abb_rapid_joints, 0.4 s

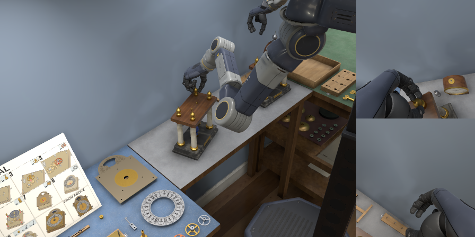R joints 75 85 -106 120 42 -62 70, 444 -283 1133, 0 0 -100, 98 -18 0, 28, tips 15 25 125, 24 68 125, 6 68 125, -10 40 66, -21 39 59. L joints 38 37 -82 97 5 -84 63, 501 119 1037, -1 0 -100, -97 -26 1, 13, tips 15 -33 124, 23 -60 125, 6 -61 125, -10 -40 65, -22 -39 58. Torso joints 795. Base. Camera -210 1108 1889, 49 -60 -63, -80 -59 -7
T_ROB_R: MoveAbsJ [74.8,84.9,-106.0,120.1,41.7,-62.0,70.0], vmax, fine, tool0;
T_ROB_R: g_MoveTo 27.6;
T_ROB_R: Set_thumb [14.7,25.4,124.7];
T_ROB_R: Set_index [23.7,67.9,125.4];
T_ROB_R: Set_middle [6.2,68.1,125.2];
T_ROB_R: Set_ring [-9.8,40.2,65.8];
T_ROB_R: Set_little [-21.3,39.2,59.2];
T_ROB_L: MoveAbsJ [38.3,37.4,-82.3,97.4,4.8,-84.3,63.4], vmax, fine, tool0;
T_ROB_L: g_MoveTo 13.2;
T_ROB_L: Set_thumb [15.3,-32.6,123.7];
T_ROB_L: Set_index [23.0,-60.5,124.8];
T_ROB_L: Set_middle [6.2,-61.2,124.9];
T_ROB_L: Set_ring [-10.2,-40.2,64.6];
T_ROB_L: Set_little [-21.5,-39.4,58.2];
Set_torso [794.8];
Set_base [0.0,0.0,0.0];

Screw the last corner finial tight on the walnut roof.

T_ROB_R: MoveAbsJ [74.8,84.9,-106.0,119.9,41.8,-61.9,69.9], vmax, fine, tool0;
T_ROB_R: g_MoveTo 27.7;
T_ROB_R: Set_thumb [14.6,25.5,124.7];
T_ROB_R: Set_index [23.7,68.0,125.4];
T_ROB_R: Set_middle [5.7,68.4,125.1];
T_ROB_R: Set_ring [-9.8,40.2,66.1];
T_ROB_R: Set_little [-21.0,39.1,59.2];
T_ROB_L: MoveAbsJ [53.5,50.0,-92.5,95.9,42.1,-55.9,13.2], vmax, fine, tool0;
T_ROB_L: g_MoveTo 0.0;
T_ROB_L: Set_thumb [16.3,-46.5,119.7];
T_ROB_L: Set_index [22.4,-54.6,123.5];
T_ROB_L: Set_middle [6.2,-53.8,122.8];
T_ROB_L: Set_ring [-9.9,-40.3,60.0];
T_ROB_L: Set_little [-20.5,-40.9,54.9];
Set_base [0.0,0.1,0.0];
